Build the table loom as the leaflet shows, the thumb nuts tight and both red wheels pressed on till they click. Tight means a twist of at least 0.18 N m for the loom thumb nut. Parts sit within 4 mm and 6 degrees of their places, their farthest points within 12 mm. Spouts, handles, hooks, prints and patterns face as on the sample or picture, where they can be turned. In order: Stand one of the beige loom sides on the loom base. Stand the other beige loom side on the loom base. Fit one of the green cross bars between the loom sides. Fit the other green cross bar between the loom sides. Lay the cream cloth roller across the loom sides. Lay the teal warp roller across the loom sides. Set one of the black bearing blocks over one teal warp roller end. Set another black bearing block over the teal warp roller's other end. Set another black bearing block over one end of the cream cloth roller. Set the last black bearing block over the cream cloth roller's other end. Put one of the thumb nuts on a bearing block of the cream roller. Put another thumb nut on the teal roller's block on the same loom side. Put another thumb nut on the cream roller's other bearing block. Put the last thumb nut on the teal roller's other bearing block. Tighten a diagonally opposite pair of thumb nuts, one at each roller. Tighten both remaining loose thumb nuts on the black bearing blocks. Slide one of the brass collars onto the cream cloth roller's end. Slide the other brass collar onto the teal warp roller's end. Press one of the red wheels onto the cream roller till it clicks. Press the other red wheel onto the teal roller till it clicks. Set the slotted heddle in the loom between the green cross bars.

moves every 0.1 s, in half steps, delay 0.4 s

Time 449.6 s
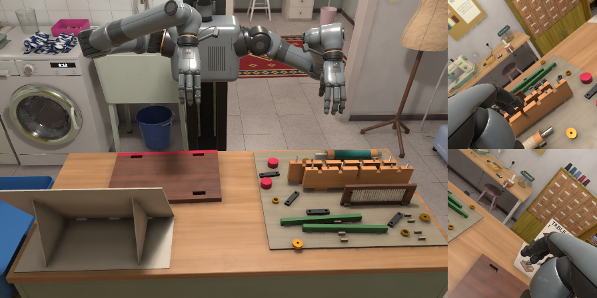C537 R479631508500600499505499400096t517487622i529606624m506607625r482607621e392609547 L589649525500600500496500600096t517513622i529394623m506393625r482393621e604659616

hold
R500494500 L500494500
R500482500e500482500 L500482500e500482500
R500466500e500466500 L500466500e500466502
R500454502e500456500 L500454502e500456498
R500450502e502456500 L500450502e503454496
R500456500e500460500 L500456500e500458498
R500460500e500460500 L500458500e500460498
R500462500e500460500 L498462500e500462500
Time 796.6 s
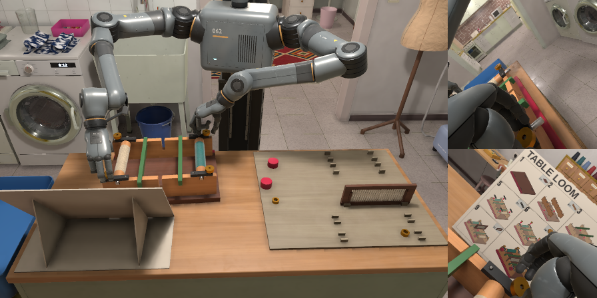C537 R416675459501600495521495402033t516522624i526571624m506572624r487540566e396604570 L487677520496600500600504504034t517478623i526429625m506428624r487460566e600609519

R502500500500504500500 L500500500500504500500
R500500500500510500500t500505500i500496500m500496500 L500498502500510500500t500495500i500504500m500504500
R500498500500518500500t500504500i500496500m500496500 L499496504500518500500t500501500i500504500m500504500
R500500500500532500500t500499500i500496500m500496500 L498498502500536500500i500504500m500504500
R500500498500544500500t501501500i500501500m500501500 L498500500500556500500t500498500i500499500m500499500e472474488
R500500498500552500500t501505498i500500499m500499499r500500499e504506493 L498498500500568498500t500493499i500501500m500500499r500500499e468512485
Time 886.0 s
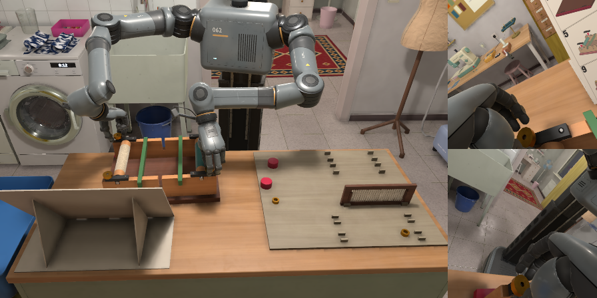C537 R409675510502600503545496589033t516522624i526572625m506572625r487540566e397604568 L491677468501600497462504592034t517478624i526428624m506428625r487460567e569634516

R502500500500522500500t500504500i500499500m500499500e497496505 L502500502500524500500t500495500i500504500m500505500
R500500500500544500500t500503499i500497499m500498499 L502498500500558500500t500500499i500504500
R500500502500566500500t501507498i500495499m500496498r500500498 L502498500500590500500t500499499i500499500m500501499
R501500504500574500500t501511497i499492498m500493497r500500497 L504498501500604500500t500493498i500501499m500502498r500500499e593472513
R501500504498574500500 L502498500500608502500t501488497i500503499m500503498r500500497
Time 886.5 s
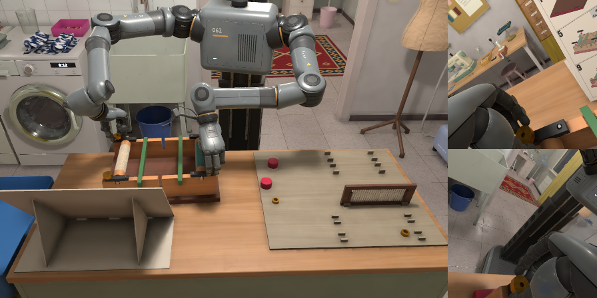C537 R409676510502600503551496586024t517527624i525567625m506567625r487540566e397604568 L491677468501600496469504595024t517473624i525432624m506433625r487460567e571633515

R502498502498574500500t502512497m500494498r500500497e480478557 L500498500500608502500t501487497i500505499m500505499
R502498502500572500500r500500497 L500496500502606502500i500505499m500505499r500500497e536442501
R502500502500564498500 L498496500502596502500r500500497
R504500501498556498500r500500497 L498496500500582502500m500505498r500500497
R504498501498552500500t501510498i500496499m500496499 L498496500500576502500r500500497
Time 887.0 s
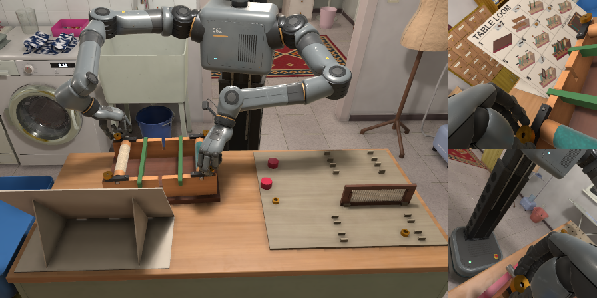C537 R409676510503600501592497539021t516528623i525565625m506566624r487541564e392602578 L492678468499600497553503585021t517471623i525433624m506435624r487460565e591627518

R504498501498552500500t501509498m500497499r500501497 L498498502500576502500
R504500501500552500500t501510498 L498498502502576500500r500500497e455530489
R504500501500556500500r500501498 L500498502502584500500
R506498499498566500500t502512497i500495499m500496499r500501498 L500498502502596500500
R506498499498568500500t502514497 L500500500502600500500r500499499
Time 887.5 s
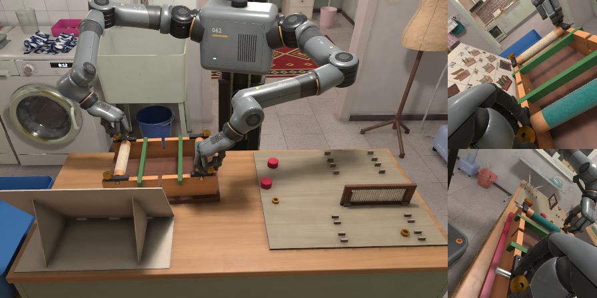C537 R410676511504600499598496482021t517527624i525565625m506565624r487541560e389596592 L492677468496600499598504518021t517471623i525433624m506435624r487460561e594616517

R504500501500562500500r500501499 L500500500502592500500
R502502500500556500500t503514496m500495498 L498500498500582500500
R502502500498538500500 L500500500500558498500t500489497r500499499
hold
L502500502500506498500
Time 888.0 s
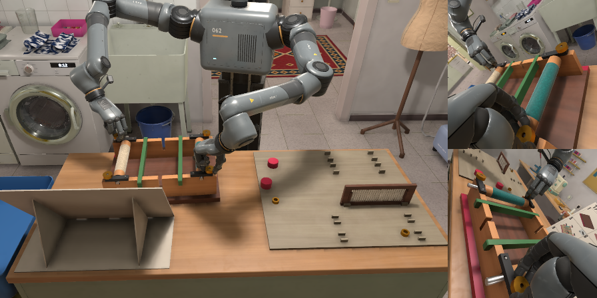C537 R410675511503600497571496430021t516527624i525564625m506565625r486542557e389591606 L492677467496600503579505438021t517471623i525433624m506435624r487459558e573622512

hold
Rt502511497m500496498 Lt500490498m500504499r500499500
R502500500t501505499i500498499m500498499 L500500502500498498500t500496499i500502499m500502499
R502500500500496500500t500499500i500501500m500501500 L502498500500496498500t501500500i500499500m500500499r500501500
R502498500500490502500 L502496500500492500500t500501500m500499500r500501500
